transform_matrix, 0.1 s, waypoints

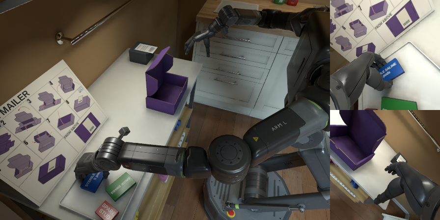R 470 -230 958, 5 1 -100, 97 25 5, 96, tips 15 -9 124, 21 102 125, 4 103 126, -13 103 121, -27 101 104. L 637 483 839, 0 0 -100, -100 0 0, 50, tips 16 -14 124, 21 -79 125, 4 -79 125, -12 -78 121, -28 -90 109. Base. Camera 290 770 1539, 23 -67 -70, -94 -35 2
right matrix: -0.254 0.966 0.050 0.470 0.967 0.254 0.014 -0.230 0.001 0.052 -0.999 0.958; gripper: 0.096; thumb: 0.015 -0.009 0.124; index: 0.021 0.102 0.125; middle: 0.004 0.103 0.126; ring: -0.013 0.103 0.121; little: -0.027 0.101 0.104
left matrix: -0.005 -1.000 -0.002 0.637 -1.000 0.005 -0.001 0.483 0.001 0.002 -1.000 0.839; gripper: 0.050; thumb: 0.016 -0.014 0.124; index: 0.021 -0.079 0.125; middle: 0.004 -0.079 0.125; ring: -0.012 -0.078 0.121; little: -0.028 -0.090 0.109
base: 0.000 0.000 0.000

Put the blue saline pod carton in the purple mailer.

right matrix: -0.258 0.965 0.051 0.470 0.966 0.258 0.014 -0.230 0.001 0.053 -0.999 0.958; gripper: 0.095; thumb: 0.015 -0.008 0.125; middle: 0.003 0.103 0.125; ring: -0.013 0.102 0.121; little: -0.028 0.102 0.103
left matrix: -0.005 -1.000 -0.002 0.637 -1.000 0.005 -0.001 0.483 0.001 0.002 -1.000 0.841; gripper: 0.036; thumb: 0.016 -0.026 0.123; index: 0.021 -0.070 0.124; middle: 0.004 -0.074 0.125; ring: -0.012 -0.075 0.122
base: 0.000 0.000 -0.001
